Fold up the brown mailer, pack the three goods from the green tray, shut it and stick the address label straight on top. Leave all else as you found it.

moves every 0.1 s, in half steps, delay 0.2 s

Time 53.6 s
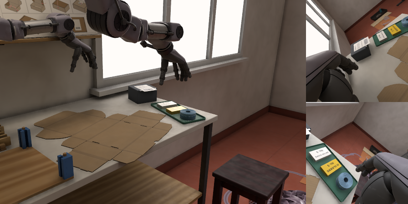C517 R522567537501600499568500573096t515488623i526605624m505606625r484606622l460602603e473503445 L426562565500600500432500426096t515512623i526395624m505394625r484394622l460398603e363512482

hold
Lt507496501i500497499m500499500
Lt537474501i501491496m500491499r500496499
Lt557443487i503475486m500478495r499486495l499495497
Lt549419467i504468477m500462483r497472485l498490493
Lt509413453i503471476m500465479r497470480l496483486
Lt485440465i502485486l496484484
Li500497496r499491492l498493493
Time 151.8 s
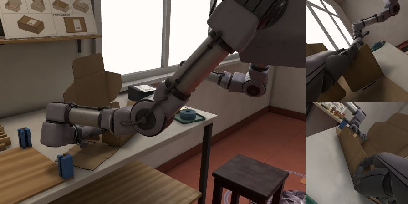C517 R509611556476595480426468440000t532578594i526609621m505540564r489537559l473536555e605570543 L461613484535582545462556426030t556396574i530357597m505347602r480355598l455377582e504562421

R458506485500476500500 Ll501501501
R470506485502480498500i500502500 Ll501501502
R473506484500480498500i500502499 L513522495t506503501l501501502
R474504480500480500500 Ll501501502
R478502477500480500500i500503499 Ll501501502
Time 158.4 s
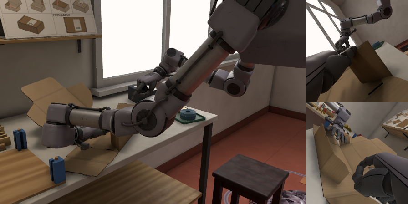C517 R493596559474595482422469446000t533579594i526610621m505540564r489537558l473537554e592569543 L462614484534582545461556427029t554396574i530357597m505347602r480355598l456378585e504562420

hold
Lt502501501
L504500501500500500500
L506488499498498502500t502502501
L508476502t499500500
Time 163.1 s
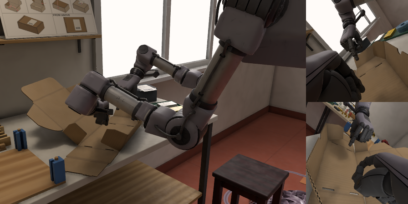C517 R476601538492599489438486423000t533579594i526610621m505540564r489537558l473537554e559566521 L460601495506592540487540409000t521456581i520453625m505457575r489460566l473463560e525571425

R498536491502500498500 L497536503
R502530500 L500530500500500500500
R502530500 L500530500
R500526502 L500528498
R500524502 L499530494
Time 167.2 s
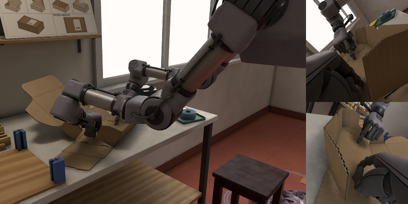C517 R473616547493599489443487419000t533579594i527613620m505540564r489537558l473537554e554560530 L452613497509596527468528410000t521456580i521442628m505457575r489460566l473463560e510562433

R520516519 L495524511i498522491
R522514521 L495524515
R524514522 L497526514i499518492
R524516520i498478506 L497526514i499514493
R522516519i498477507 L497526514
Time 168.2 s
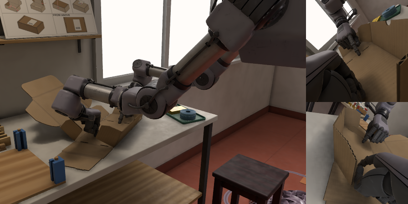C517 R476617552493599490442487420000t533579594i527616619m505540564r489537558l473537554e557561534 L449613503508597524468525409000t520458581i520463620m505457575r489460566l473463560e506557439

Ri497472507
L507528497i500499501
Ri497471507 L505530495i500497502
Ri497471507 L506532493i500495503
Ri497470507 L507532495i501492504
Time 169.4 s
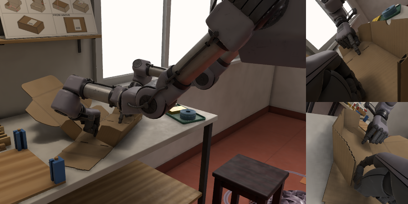C517 R476616552492599489442486420000t533579594i527612621m505540564r489537558l473537554e557561534 L449613503508597524468525409000t520458581i520462620m505457575r489460566l473463560e507557439

L525532497i501485505
hold
hold
R518520510 Li501483505
Li501483505
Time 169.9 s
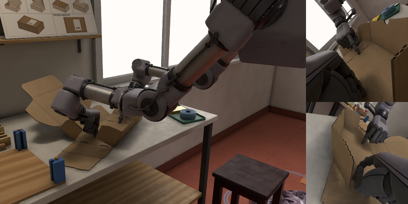C517 R476616552492599489443486419000t533579594i526610621m505540564r489537558l473537554e557561534 L449612502506597524467525409000t521457581i520458623m505457575r489460566l473463560e508558438

Li502482505
L523534499
L517536496i502481506
L517538496i502481505
hold
Li501484505
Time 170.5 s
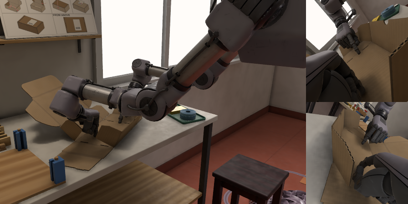C517 R476616552492599489443486419000t533579594i526610621m505540564r489537558l473537554e557561534 L448612501508597525467526409000t521456581i520454624m505457575r489460566l473463560e507558437

Li501483505
Li501485505
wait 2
L519538496
L518536492
L518536492
hold
Li501489503
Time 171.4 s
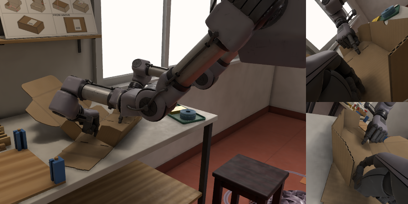C517 R476616552492599489443486419000t533579594i526610621m505540564r489537558l473537554e557561534 L448612501508597525467526409000t521456580i521451625m505457575r489460566l473463560e507558436

Li501490503
Li501492503
Li501493502
R518518510 Li501494502
R512506511508496493500 L523534499i500495501
R503488513505490495500 L523534499i501494501
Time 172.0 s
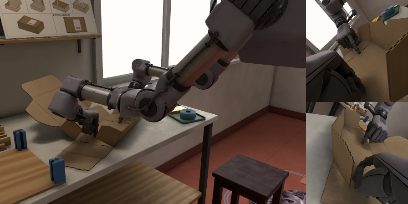C517 R476616552492599489443486419000t533579594i526610621m505540564r489537558l473537554e557561534 L448612500508597525467526409000t521456580i521451625m505457575r489460566l473463560e506558436

R495474511505488497500i497474503 L521536498
R491466504502488498500i498482501 Li501493502
R496452507498496502500i501509499 L520536494i501493502
R512446519493506505500t500501499i502519498 L520536494
R523444526489512506500i502520497 Li501493502
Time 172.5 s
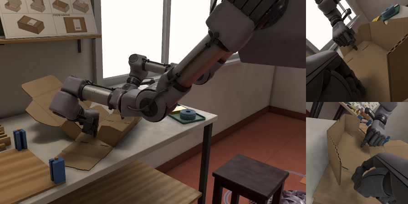C517 R473609554494599488450487414000t533577595i524582626m505540564r489537558l473537554e552556537 L448613501507596525467526409000t521456580i520454624m505457575r489460566l473463560e507558437

R523444526486514507500i501513497
R536472532489514506500i501510497
R555502547491516504500
R566518553492518507500
R566522553492518507500
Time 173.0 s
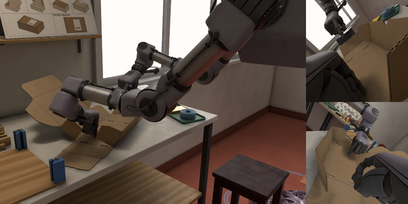C517 R478596562486597481441476423000t533578594i526608622m505540564r489537558l473537554e564559546 L448613501507596525467526409000t521456580i520454624m505457575r489460566l473463560e507558436

R565532529493516503500
R566542498498512502500
R568550480500510500500
R566550478500508500500 Li501492503
R540542468 Li501492503
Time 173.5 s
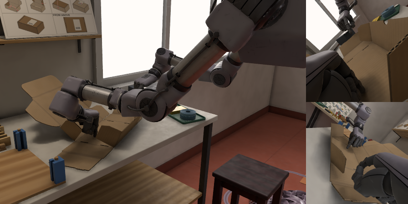C517 R495604569479596479432471433000t533578594i526610622m505540564r489537558l473537554e586565550 L448613501507596525468526409000t521456580i520455624m505457575r489460566l473463560e507558436

R508532455500494500500 Li501491503
R473514457500484500500 L518538492i501489503
R451494473500474498500
R452486483500472498500
R469490483500476498500
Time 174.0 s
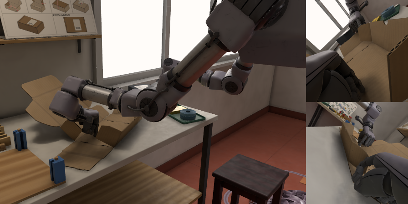C517 R496611560480595478436470429000t533578594i526609622m505540564r489537558l473537554e582567544 L448612501507597525468526409000t521456580i520453625m505457575r489460566l473463560e506558436

R478496481500478498500i500501499
R476498478498480500500i500502499
R480500477500480500500
R487502475500480498500
R489502473500480498500i500503499
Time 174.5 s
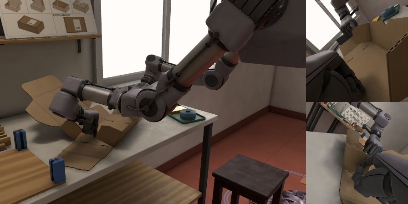C517 R485609555486595474455470416000t533578594i526609622m505540564r489537558l473537554e565561542 L448613501507596525467526409000t521456580i520454624m505457575r489460566l473463560e506558436

R490504471500480500500
R495508466500478500500
R501512459500478498500
R514516456500486498500i500503499 Li501489503
R527520459
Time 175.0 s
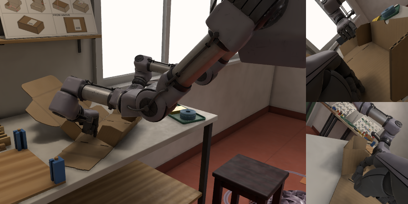C517 R482610547491595472471470409000t533578594i526610621m505540564r489537558l473537554e554557538 L448613501507596525467526409000t521456580i520454624m505457575r489460566l473463560e506558436

R523510487500504500500
R505492524500508500500 Li501489503
R492482545500510500500 Li501489503
R490482547500512500500i500499500
R505488544502516498500i500498501
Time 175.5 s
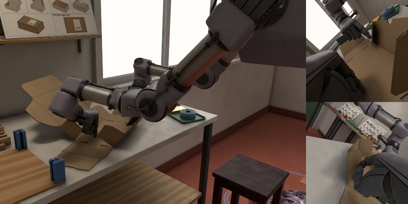C517 R483610545491596472471470409000t533578594i527613620m505540564r489537558l473537554e556559538 L448613501507596525467526409000t521456580i520453624m505457575r489460566l473463560e506558436

R521492544503518497500 Li501488503
R532496542503520497500
R530494541504520499500i500499500
R503480544507516497500
R469462547507512495500 Li501488503
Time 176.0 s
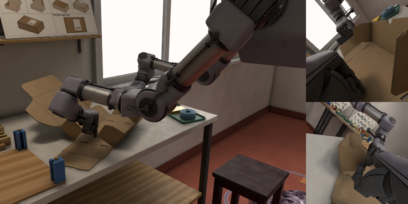C517 R485606558488596476454473415000t533578594i526610621m505540564r489537558l473537554e564560544 L448613501507596525467526409000t521456580i520453624m505457575r489460566l473463560e506558436

R449450548507510495500
R451452545507508495500
R469468530507506495500
R492488510 Li501487503
Li501487503
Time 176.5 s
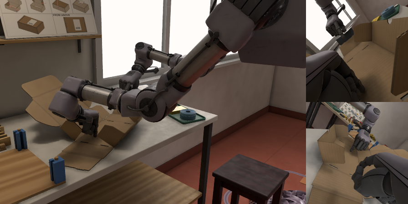C517 R474595570489598483447480418000t533578594i526610621m505540564r489537558l473537554e551547549 L448613501507596525467526409000t521456580i520453624m505457575r489460566l473463560e506558436

R508502500500500500500 Li501487503
Li501486503
hold
R511504498 B501499501
R515504497 L526538495 B502498502
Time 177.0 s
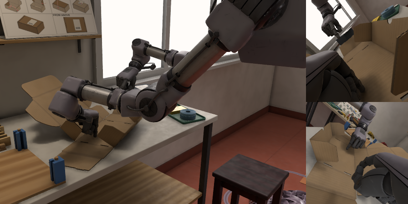C517 R473595570490598484446481418000t533578594i526610621m505540564r489537558l473537554e551547549 L448613500507597525467526409000t521456580i520452625m505457575r489460566l473463560e506558436

R517502498500502500500 L528538496496502499500 B503496504
R521502496500504500500 L529538496497504497500 B504494507
R528504496 L531538497497504497500 B506493509
R532504495500504500500 L536538496496504499500 B507492510
R532502495500506500500 L536538496498504500500 B508491511
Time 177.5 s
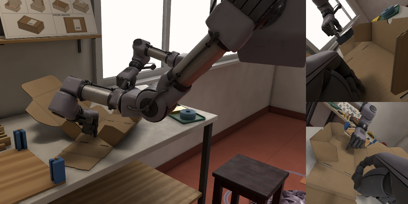C517 R474595570489598484446481418000t533578594i526610621m505540564r489537558l473537554e553552551 L448613500508597525468526409000t521456580i520452625m505457575r489460566l473463560e507558438

R536504494498506498500 L538538494498506500500 B509489513
R536504494498504498500 L538538494496506499500 B509489513
R537502492500504500500 L538538494497506497500 B510488514
R539502490500506500500 L538538494497506497500 B510488514
R539502492500506500500 L538538494496506499500 B510488514
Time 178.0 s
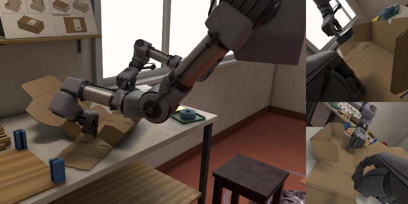C517 R473595570489598484446481418000t533578594i526610621m505540564r489537558l473537554e557559556 L448613500508596525467526409000t521456580i521451625m505457575r489460566l473463560e509561441

R536502494498504500500 L538538496498506500500 B509489514
R537504492498504500500 L538538496 B509489514
R534504495500506498500 L536538496496504499500 B508490512
R532504495 L536538496496506499500 B507491510
R528502494500504500500 L533538497 B507492509
